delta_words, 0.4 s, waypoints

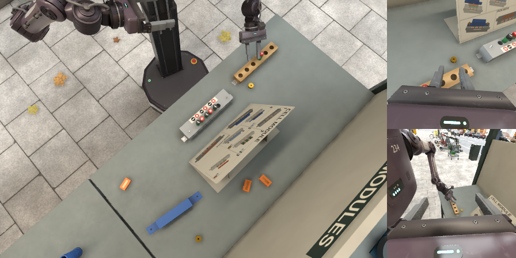R -92 607 513, 86 32 39, 45 -16 -88, 110. L 278 1031 613, 16 69 -71, -97 -1 -22, 34. Base. Camera 1976, 0 97 25, 100 0 0

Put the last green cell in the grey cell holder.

R right 0 tipaway 0 L right 50 down 3 away 64 ccw 13 B500500500
